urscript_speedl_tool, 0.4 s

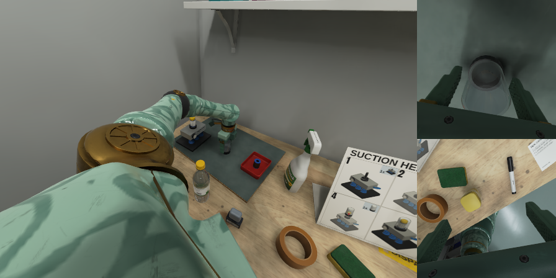R 454 320 -12, 0 100 0, 55 0 -84, 110. L 93 573 606, 0 100 0, 57 0 82, 70. Base. Head 62 41. Camera 617, 0 65 76, 100 0 0

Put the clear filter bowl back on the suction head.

speedl(in_tool([0.000, 0.000, 0.000, 0.00, 0.00, 0.00]), a=5) # right
rq_move(0) # right
speedl(in_tool([0.001, 0.001, -0.001, 0.01, 0.00, 0.00]), a=5) # left
rq_move(210) # left
set_base([0.000, 0.000, 0.000])
set_head([0.00, 0.00])
